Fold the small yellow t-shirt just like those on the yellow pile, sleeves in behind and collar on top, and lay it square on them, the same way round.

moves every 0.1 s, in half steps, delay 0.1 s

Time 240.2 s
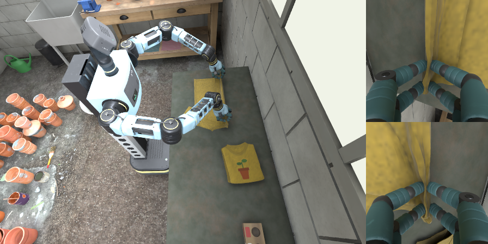C560 R539738391540592500591460499000t519490628i519507628m481509629r481492629e467667336 L540738479540591499409540501000t518511629i519494628m481492629r481508629e453666514

R514498498500496498500 L506500499501494496500
R518500498500496498500 L508502499501492496500
R522502499500494498500 L508502499501492496500
R524502499501494496500 L510504499501492496500
R524502499501494496500 L510504501501492496500
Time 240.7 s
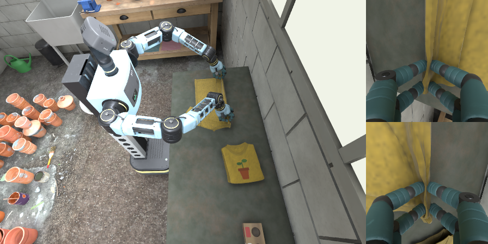C560 R544738391541591501591459501000t519490628i519507628m481509629r481492629e467668339 L542738479542591501409542497000t518511629i519494628m481492629r481508629e454666512

R524502499501494496500 L510506501501492496500
R524504499501494496500 L508506501501492496500
R524504499499494496500 L506506499
R522504501499494496500 L506506499501496496500
R522506501501494496500 L508508501
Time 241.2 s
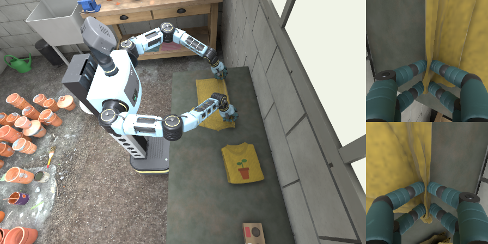C560 R550739391543590503590457506000t519490628i519507629m481509629r481492629e468671343 L545740479544590504411544492000t518511629i519494628m481492629r481508629e455668510

R522508501501494496500 L508508501500498498500
R522510503 L506508501500498498500
R520512503501496496500i500466474 L506508501500496498500
R518514502501496496500 L506510501501496496500
R518514500501496496500 L504510501
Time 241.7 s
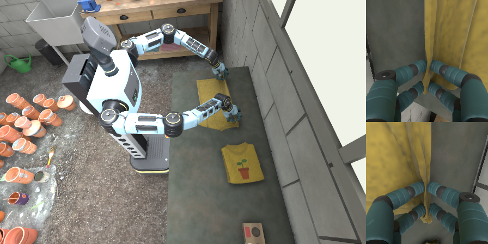C560 R555741392545589504589455509000t519490628i519507629m481509629r481492629e467674349 L547742480545589505412546491000t518511629i519494628m481492629r481508629e456669509

R516514500 L502510500500498498500
R512512502501498496500 L502508500500498498500
R508510501501498496500 L502508500
R504506499
R502504498
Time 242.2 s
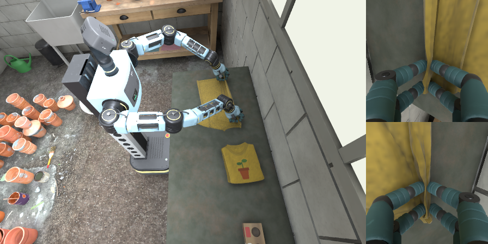C560 R559744393547588506588453510000t519490628i519507629m481509629r481492629e467677355 L548745480547588505412547489000t518511629i519494628m481492629r481508629e457670508

hold
L498498498
hold
hold
hold
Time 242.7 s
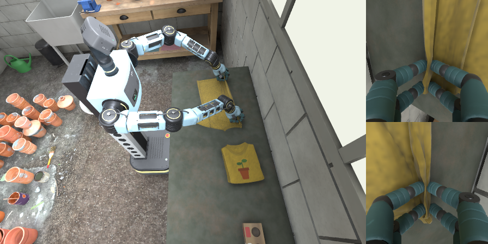C560 R559745393547588506588453510000t519490628i519507629m481509629r481492629e467677356 L548745480547588506412547489000t518511629i519494628m481492629r481508629e457670508

hold
hold
R495498495
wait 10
L498496498m500535474r500466474
R496496497t499520489i500469478m500467477r500532478 Lt500479488i500530478m500532477r500469478
R498494498t499516492i500475484m500473483r500526484 L500494498t500484492i500524485m500525485r500476485
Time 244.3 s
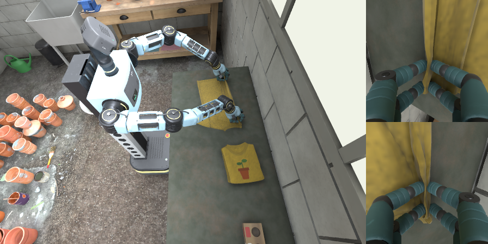C560 R559745393547588506588453510000t519490628i519507629m481509629r481492629e467677355 L548745480547588506412547489000t518511629i519494628m481492629r481508629e457670508

R500494498500500498500t499514494i500478487m500475486r500523487 L500494500500500498500t500486494i500521488m500522488r500478488
R500494498t500510496i500484491m500482490r500517491 L502494500t501490496i500514492m500516492r500485492
R500494498t500499501i500500499m500497498r500501499 L502494500t501501500i500499499m500501499r500500499
R500494498500500498500t500492502i500511502m500508501r500490502 L502494498500500498500t500508502i500488502m500491502r500510502
Rt500489502i500513502m500511501r500488502 L502496498t500510502i500486502m500488502r500513502
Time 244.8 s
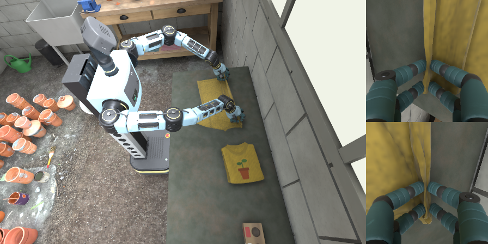C560 R560744393547588506587452510004t519489629i519509629m481510629r481490629e467677356 L549744480547588505413548489004t519512629i519492629m481491629r481510629e457670508

R500496498t500486502i500517503m500515502r500484502 L502496498t500511502i500483503m500484502r500516502
R498494498500500498500t500493501i500509501m500509501r500490501 L502494498500500498500t500506501i500490501m500490501r500509501
R500494498t500494500i500507500m500507500r500493500 L502494498t500506500i500492500m500492500r500507500
Rt500495500i500506500m500506500r500494500 L502494500t500505500i500494500m500495500r500505500
R500494498500500498500 L502494500500500498500t500506500i500495500m500495500r500505500
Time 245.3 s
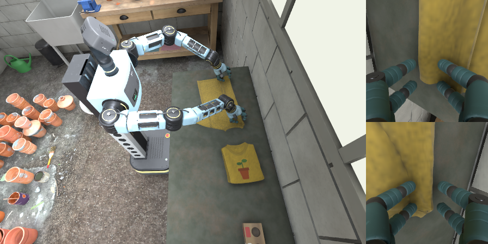C560 R561743393548587506587451510033t519475631i519524631m481524631r481475631e467677358 L550743480548587506413549489033t519524631i519475631m481475631r481524631e457670507

Rt500495500i500506500m500506500r500494500 Lt500505500i500495500m500495500r500506500
R500494498t500495500i500505500m500505500r500495500 L502494498t500505500i500495500m500495500r500506500
R498494498500500498500t500495500i500506500m500506500r500494500 L502494498500500498500t500505500i500494500m500494500r500506500
R498494500r500496500 Lt500504500
R496494497 L500494498
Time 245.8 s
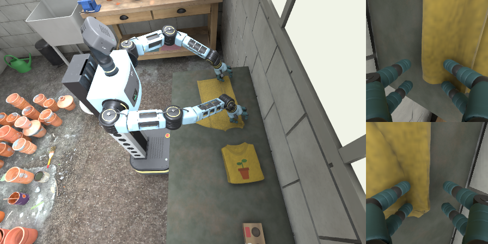C560 R562743393549587506586450510047t519468631i519532631m481532631r481468631e466677359 L551742480549587506414550490047t519532631i519468631m481468631r481532631e457670507

R494488497 L496488497
R490480497500500502500t500499500i500501500m500501500r500499500 L494480499502500502500t500501500r500501500
R488468498499500504500 L490468499501500504500m500499500
R484460498499500506500t500499500i500501500m500501500r500499500 L486460498499500506500t500501500i500499500r500501500
R484454498499500506500 L486454498499500506500
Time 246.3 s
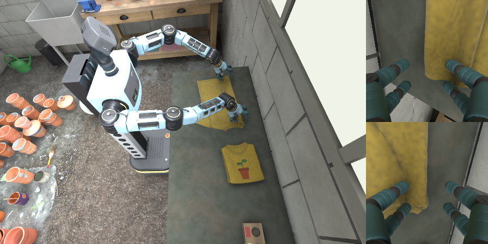C560 R561738393548588506587452510050t519467631i519533631m481533631r481467631e467674356 L550738480548588506413548490050t519533631i519467631m481467631r481533631e457668508

R484452498499500506500 L486454498499500508500e497476504
R486458498501500506500 L488460498
R488468496501500506500 L490468499499498506500
R490482497 L492480499
L496490497500500502500
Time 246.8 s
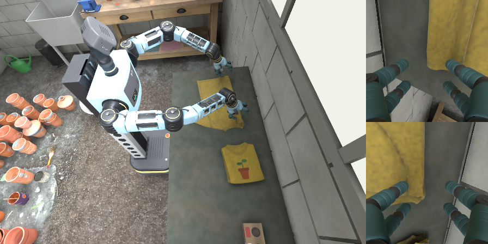C560 R559731393544590506589456510051t519467631i519533631m481533631r481467631e468670353 L548730480544590505411544489051t519534631i519467631m481467631r481533631e456664510

R494496499 L496496497
L498498498
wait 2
R492500499 L494498497
R488500498500502502500 L492498497
R480500499500504502500e503492494 L486498496500500502500
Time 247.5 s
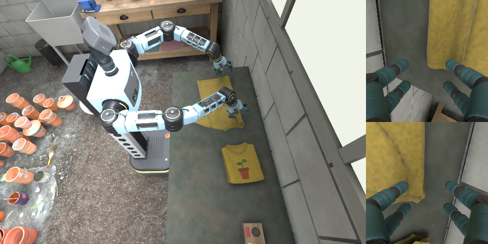C560 R559730393544590506589456511051t519467631i519533631m481533631r481467631e468670352 L548730480544590505411544489051t519534631i519467631m481467631r481533631e456664510

R473500502499506504500 L480500497499500504500
R463500505501508506500 L472500496499500506500
R453500506501510508500 L466502495499500508500
R442500508503514510500 L461502493499500510500
R434502509502516512500 L455502490498500512500
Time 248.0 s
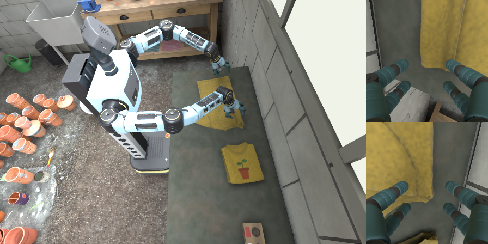C560 R552731394540591503591459505051t519467631i519533631m481533631r481467631e468667347 L543731480540591505409541489051t519534631i519467631m481467631r481533631e454663512

R430504511502516512500 L451502491500500514500
R428504512502516512500e499490478 L449502491500500514500t500499500i500501500m500502500r500499500
R428504510502516514500e498488482 L449502491498500514500m500501500e490496511
R428502510502518514500 L451504491498500514500m500502500
R428502512502518514500 L451502491498500512500m500500499
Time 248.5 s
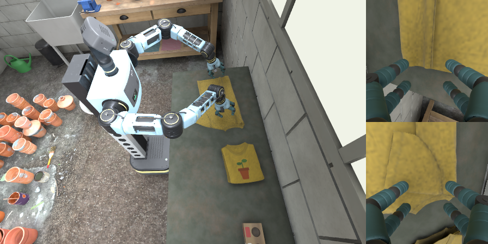C560 R537732397532595500594468493051t519467631i519533631m481533631r481467631e468665341 L533732478532595504406532489050t519533631i519467631m481468631r481533631e451663516

R428502512502518514500 L451504491498502514500m500499500
R430504513502518514500 L448504493498502514500m500499500
R430504513502518514500 L451502491498500514500t500499500i500501500m500502500r500499500
R430504513502518514500 L449502491500500512500m500501500
R428504510502516512500 L451502491500500512500
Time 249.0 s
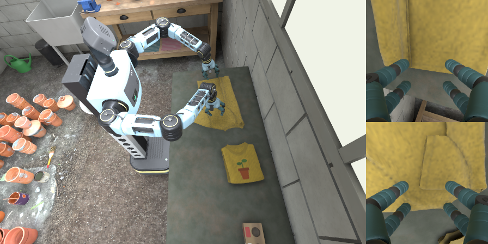C560 R522733400523597498595477480051t519467631i519533631m481533631r481467631e467665338 L522733476522597502403523489049t519533631i519467631m481468631r481533631e448663519

R430504511502516512500e501498496 L451504491498500514500
R430504511502516512500e501496496 L451504491498500514500e495496509
R430502513502518514500 L449504491498500514500
R430502513502518514500 L451502491498502512500t500499500i500501500m500501500r500498500
R436504510502516512500 L455502492498502512500r500499500
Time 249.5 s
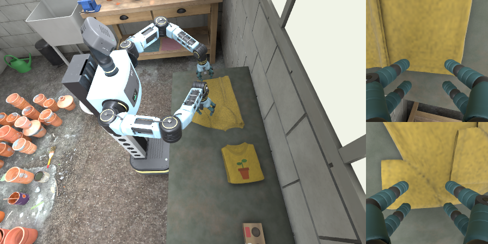C560 R507734403514599497594486468051t519467631i519533631m481533631r481467631e467664336 L512734475513599502402513489048t519532631i519468631m481468631r481532631e445662521

R444504509503514510500 L461502493499500510500
R453502506503510510500 L467502493501500510500
R463502505501508508500 L473502494
R473500504501506506500 L480500495499500506500
R482500502 L486500496
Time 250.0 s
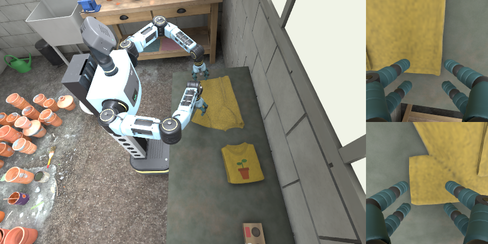C560 R496735405506600498591493459051t519467631i519533631m481533631r481467631e467665335 L504734474507600501401507490047t519531631i519468631m481469631r481531631e444662522

hold
R494500499
hold
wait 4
R500500498
hold
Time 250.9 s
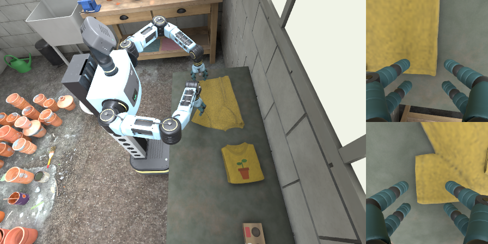C560 R495735405505600498591495458051t519467631i519533631m481533631r481467631e467666335 L503735474505600500401505489047t519531631i519469631m481469631r481531631e444662522

hold
hold
R500506500 L498504500
R500512500 L498510500
R502522500 L500522502500500502500
R502528502500500502500 L500528502
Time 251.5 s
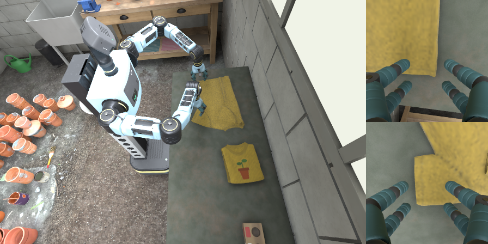C560 R495737406505600498591495458051t519467631i519533631m481533631r481467631e467667336 L503736474505600500401505489047t519531631i519469631m481469631r481531631e444663522

R504534503 L502534502
R504534503502500502500 L500534502
R502530500 L500528502500500502500
R502524500 L500522502
R500520500e501506508 L500518500
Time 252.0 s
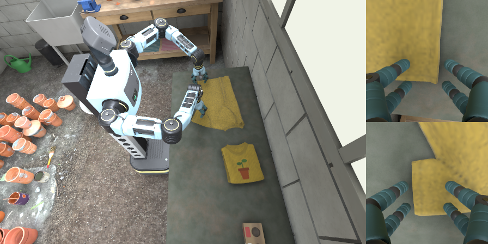C560 R496744406503600498591496458051t519467631i519533631m481533631r481467631e467671338 L503743475503600500401503489047t519531631i519469631m481469631r481531631e445666521

R498520500e501506508 L498520498
R498518498e501502506 L498518498
R498516498e500504502 L498516498
R498512498e500506502 L498512498
R498508498 L498508498
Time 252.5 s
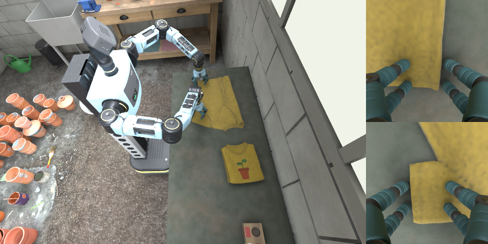C560 R496748406504600499591496458051t519467631i519533631m481533631r481467631e467671339 L504747475503600500401503489047t519531631i519469631m481469631r481531631e446667520

R498506498 L496506499
Le504494497
R498504498 L498502500
hold
hold
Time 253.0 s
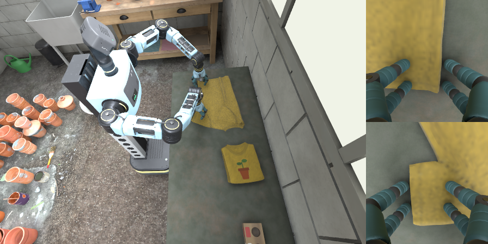C560 R496748406503600499591497458051t519467631i519534631m481534631r481467631e467672339 L503748475503600500401503489047t519531631i519468631m481469631r481531631e446667520

hold
R500502498t500503500i500495500m500495500r500504500 L500498498t500497500i500505500m500505500r500495500
R503502496t500509499i500487498m500487498r500513498 L502498498t500491498i500514497m500514497r500486497
Rt500517496i500474493m500475493r500525493 L504498499t500482495i500526492m500526492r500474492
R505502495t500525492i500464486m500464486r500537486 Lt500477492i500533486m500534486r500466486
Rt500521494i500471489m500471489r500529489 L502498498t500485496i500520493m500520493r500480493
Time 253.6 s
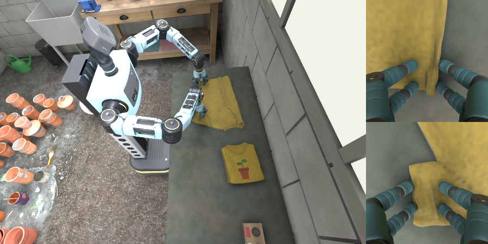C560 R497749406503600499591496458014t519482628i519513626m481513626r481487626e467672339 L504748475503600500401503489010t519515627i519490625m481490626r481510625e446667520

R503498496t500511497i500486495m500485495r500515495 L502498498t500495500i500506499m500506499r500494499
R503498496t500501501i500500501m500496499r500504500 L502498498t500503503i500496504m500500502r500500502
R503500496t500493503i500511505m500506503r500493504 L502498498t500507504i500489506m500492504r500508504
R503500496t500488505i500519507m500514505r500484506 L502498498t500511504i500484506m500487505r500513505
R503500496t500490504i500517506m500514505 L504498499t500508503i500487505
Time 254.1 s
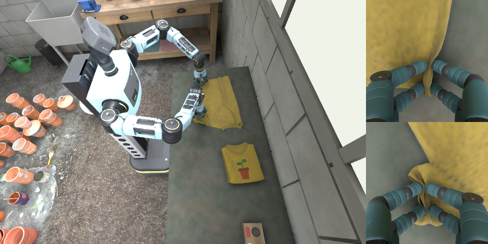C560 R498749406503600499591496458012t519483629i519512627m481513628r481488628e467672339 L505748475503600500401503489014t519517630i519487628m481486629r481514629e447667519

R503500496r500487504
R503500496t500498501i500503501m500504502r500497501 L502500500t500499500i500499501m500500501r500501501
R503502496m500501501 L502500500t500495499i500506499m500507499r500493499
R503502496t500505499i500492498m500493498r500507498 L504500501t500491497i500513496m500514496r500486496
R505502495t500512496i500482494m500482494r500518494 L504498499t500486495i500521491m500522491r500478491
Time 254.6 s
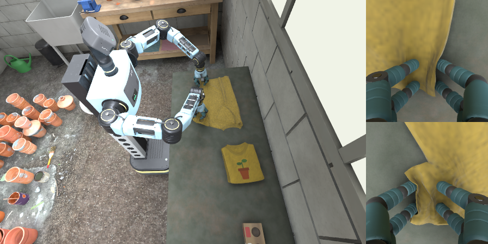C560 R499748405503600499591496458025t519479631i519520630m481520631r481479631e467672339 L506748475504600500401504489016t519517630i519485630m481485630r481515630e447667519

R505502495t500520492i500472487m500471487r500529487 L504498499t500485495i500522490m500522490r500478490
Rt500523489i500467481m500466481r500534481 L502498498t500490497i500515494m500514494r500485494
R503500496t500516493i500477487m500476486r500525486 L502498498t500494498i500510496m500512495r500488495
Rt500513494i500481490m500479488r500522488 Lt500494498i500510496
R503500496t500515493i500479488m500477486r500524486 L502500498t500492497i500512495m500514494r500486494
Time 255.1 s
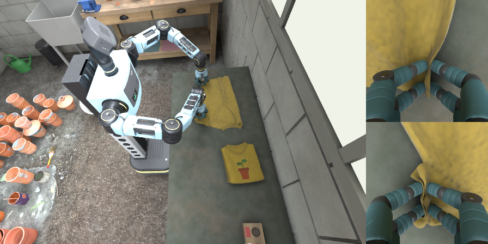C560 R500749405504600499591496458000t519490628i519506626m481508627r481491628e467672339 L507748475503600500401503489001t519510628i519494627m481492628r481508628e448667519

R503500496t500516493i500478487m500476486r500525485 L504500501t500491497m500515493r500485493
R505500495t500519491i500475484m500472482r500529482 Lt500489495i500516491m500518490r500481490
Rt500521488i500472480m500469478r500531478 L502498498t500483492i500523486m500525485r500475485
R503500496t500522488i500470479m500468478r500533477 L502498498t500480490i500527482m500529481r500471481
R503500496t500522487i500470478m500467477 L504498499t500477487i500531477m500533476r500467476
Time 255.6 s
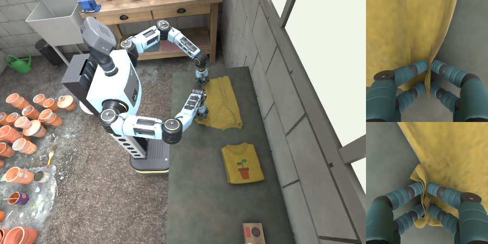C560 R501749404504600499591496458000t519490628i519506627m481509628r481492628e467672339 L508748475503600500401503489000t519510629i519494628m481492629r481508629e448667518

R504500497 Lt500477486i500532476m500534475r500466475
R505500495r500533476 L504500499m500534474r500465474
Rm500467476 Lt500476486
R501500496
hold
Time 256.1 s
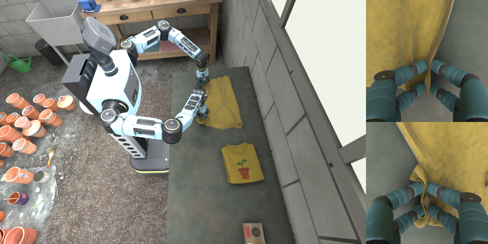C560 R502749404504600499591496458000t519490628i519506627m481508628r481492628e467672339 L509748475503600500401503489000t519510629i519494628m481492629r481508628e449667518

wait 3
R500498498
R500496498 L500498498
R500494498498498502500 L500496498
R500490500 L500494498
R500486500496494503500 L498492498
R502482500496494503500 L498492500
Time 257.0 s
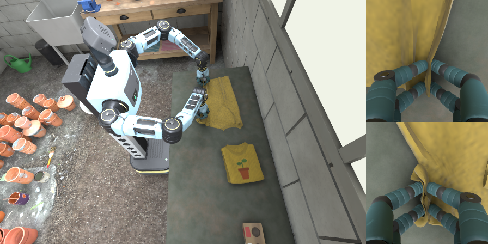C560 R502747404502600497591497460000t519490628i519506627m481508628r481492628e467672340 L509748475503600500401503489000t519510629i519494628m481492629r481508629e449667518

R504478501495492505500 L498490500
R506474501493490505500 L500490500502500502500
R510472501493488507500 L502488498
R512472502491488507500 L502488498
R514472502491486505500 L502486498500500502500
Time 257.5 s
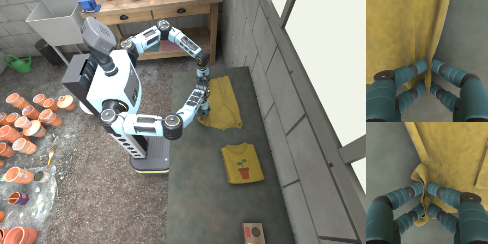C560 R504742404498600492594499467000t519490628i519506627m481508628r481492628e468670344 L510746475502600501401503489000t519510629i519494628m481492629r481508629e449666517

R516472502492482503500 L504488499
R520472501492480501500 L504488499
R522472501494480501500 L506488499500500502500
R526476501494480501500 L508488499
R528478502494478501500 L508490499
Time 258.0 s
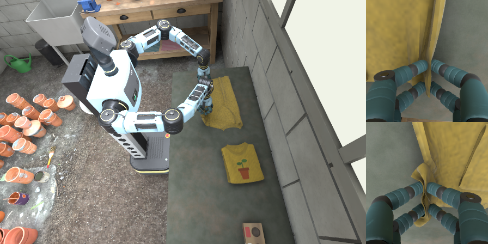C560 R509736405498599486598500480000t519490628i519506627m481508628r481492628e468667350 L511744475501600500401501489000t519510629i519494628m481492629r481508629e450666517

R530482500494478499500 L508490499
R530484500494476497500 L508492501
R530488500497476496500 L508492499
R530490500501474494500 L508494499500502500500
R532492500503474492500 L508494499
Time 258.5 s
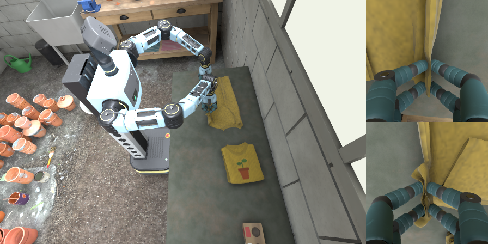C560 R516734405501599483600498498000t519490628i519506627m481508628r481492628e468666355 L514742476501600500401501490000t519510629i519494628m481492629r481508629e451666515

R534494499503472490500 L510494499
R534496499501472490500 L508494499500502500500
R534496499501472490500e497494506 L508496499
R533498496505474491500e502496502 L508498499
R533500496509474493500 L508498499
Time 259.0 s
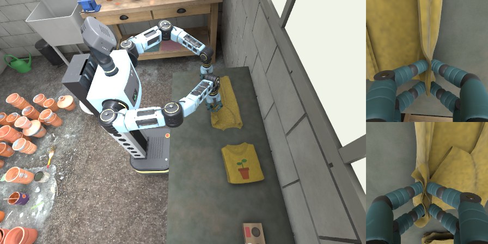C560 R524733406511598486598492518000t519490628i519506627m481508628r481492628e468665356 L516741476500600500400500491000t519510629i519494628m481492629r481508629e452666514

R533506496511474493500 L508500499
R533508498511474493500 L506500499
R531512498511476493500 L504502499
R527514498509478495500 L504502499
R523514497508480497500 L504502499
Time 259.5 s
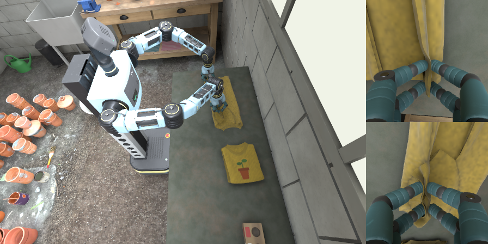C560 R532735406516599496593486535000t519490628i519506627m481509628r481492628e468668355 L518742476500600500400500491000t519510629i519494628m481492629r481508629e453666513

R518512498506482497500 L504500499
R514510500506486497500 L502500498
R510508499504490497500 L500500498
R508504499504494499500 L500500498
R504502499502496498500
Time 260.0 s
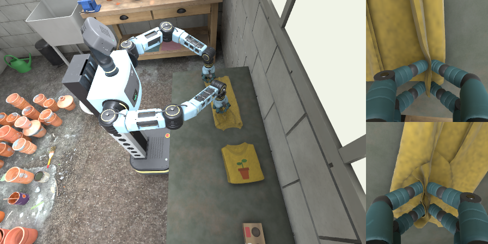C560 R535737406518598502589483543000t519490628i519506627m481509628r481492628e468670355 L519743476500600500400500491000t519510629i519494628m481492629r481508629e454667512

R500500498502498498500
hold
hold
hold
hold
R498500498500498500500
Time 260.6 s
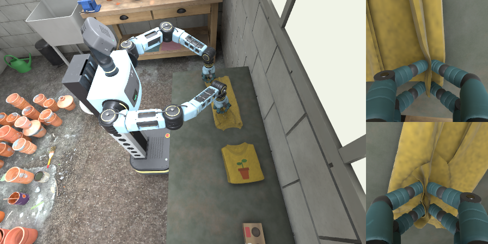C560 R536738406519598503588482544000t519490628i519506627m481509628r481492628e468670355 L519743476500600500400500491000t519510629i519494628m481492629r481508629e454667512

R498502498 L502500500
R500504498502496500500 L506500501
R503506496504496501500 L508502499
R504508497504494501500 L510502499
R504508497504494499500 L512502500
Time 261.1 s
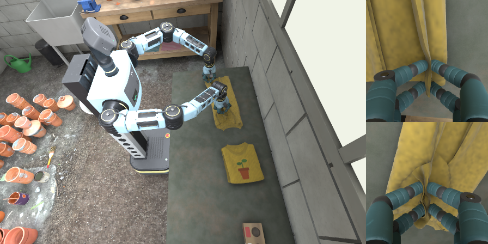C560 R537739406518598505587482546000t519490628i519506627m481509628r481492628e468671356 L520743476500600500400500491000t519510629i519494628m481492629r481508629e455667511

R504508499504492499500 L514502500
R504508497504492499500 L514502502e515500482
R504508497504492499500 L512502500
R504508497504494499500 L512500500
R504508497504494499500 L512500500
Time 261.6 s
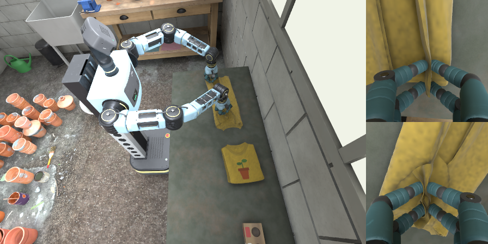C560 R538741406518598509584480550000t519490628i519506627m481509628r481492628e467673356 L524744477500600500400500491000t519510629i519494628m481492629r481508629e457667508

R502508498504494501500 L512502502
R502506498 L508502501
L504500501
R498500498500498498500
hold
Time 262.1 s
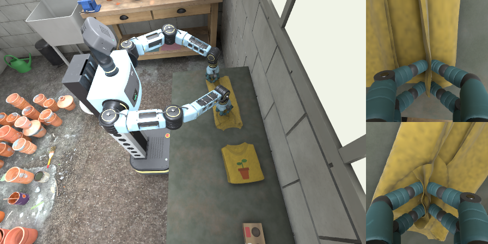C560 R540742406518598511583479552000t519490628i519506627m481509628r481492628e467674357 L526744477500600500400500491000t519510629i519494628m481492629r481508629e458668507

L498498498
hold
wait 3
R498498498 L500498498
R500496500502500498500t499521488i500471480m500468478r500531478 Lt500479488i500530479m500532478r500468478
R502496500503500496500t499519491i500474484m500471482r500528482 L504496499t500483491i500524485m500526484r500474484
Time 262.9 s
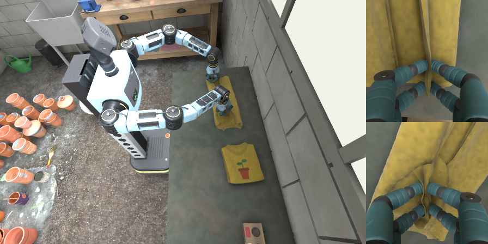C560 R540742406518598511583479552000t519490628i519506627m481509628r481492628e467674357 L526744477500600500400500491000t519510629i519494628m481492629r481508629e458668506

R504496503503500496500t500517491i500476485m500473483r500526483 L506496499t500485492i500522487m500524486r500476486
R506496503503500494500t500512495i500483491m500480489r500520489 L508496499500500498500t500489495i500515492m500517491r500482491
R506496503t500501500i500499500m500497499r500503499 L508496499t500500499i500500499m500502499r500498499
R504494503505500495500t500492502i500511503m500509502r500491502 L506496501t500507502i500489503m500491502r500509502
R504494503505500495500t500489503i500516504m500513503r500486503 L506496501500500498500t500510502i500485503m500487502r500513502
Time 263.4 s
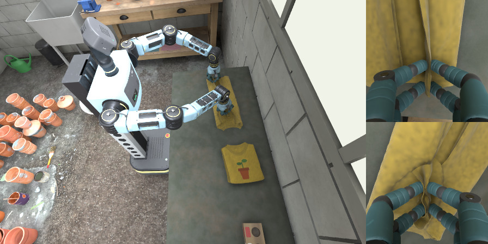C560 R541742407521597513582475552001t519489629i519507628m481509629r481491629e467674357 L528744477501600500400501491001t519511629i519493628m481492629r481508629e459668505

R504494503505500495500t500486503i500518504m500516503r500484503 L506496501t500512502i500484503m500485502r500515502
R506496503503500494500t500492501i500511501m500510501r500490501 L508496499t500507501i500490501m500490501r500509501
R506496503503500494500t500495500i500507500m500507500r500493500 L508498499500500498500t500505501i500494501m500494501r500506501
R506496503503500494500t500496500i500504500m500505500r500495500 L508498499t500505500i500494500m500494500r500506500
R504496503503500494500t500496500i500505500m500505500r500495500 L508496499m500496500
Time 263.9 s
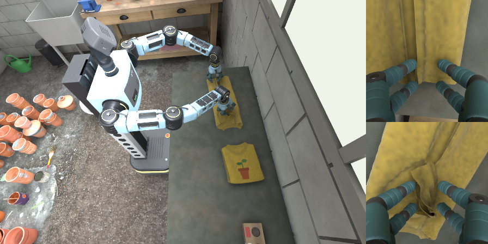C560 R543741408525596515581471551032t519476631i519524631m481524631r481476631e467674357 L530744478502600500400502491029t519523631i519477631m481477631r481523631e460669504

R504496503503500494500t500495500i500505500m500505500r500495500 L506496499502500498500t500505500i500495500m500495500r500505500
R506494503503500494500t500495500i500506500m500505500r500495500 L506496499t500504500i500496500m500496500r500504500
R506494503505500495500t500495500i500505500m500505500r500495500 L506496499501500496500t500505500i500495500m500495500r500505500
R504496503t500496500i500504500m500504500r500496500 L506496499
R502496500 L504496499
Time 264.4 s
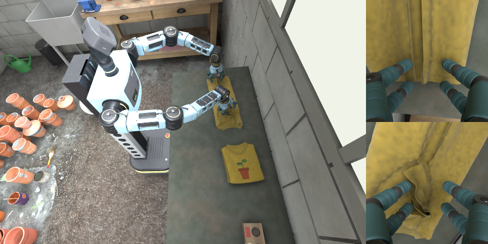C560 R545740409528594517580467550046t519469631i519531631m481531631r481469631e467674357 L532743478503600500400503491043t519530631i519471631m481471631r481529631e460669503

R500490500503500496500 L502490498500500498500r500501500
R498482498 L502482498501500496500
R496470497503502496500 L502470500501500492500
R497460496503504496500 L502460498501500490500
R499454496503504494500e504474482 L502454498502500488500
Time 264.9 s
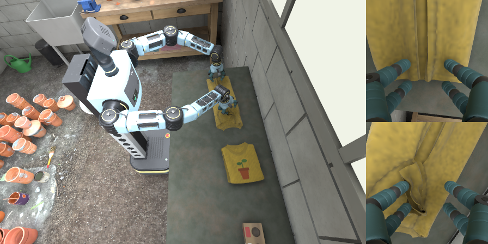C560 R546737410530593519580464549049t519467631i519532631m481532631r481468631e468672354 L534740478507600500401507491046t519531631i519469631m481469631r481531631e459667504

R499456496503504494500 L502454498502500488500
R499462496 L502460498501500490500
R499472496503502496500 L502470498501500494500
R498482498502502498500 L500482498501500496500
hold
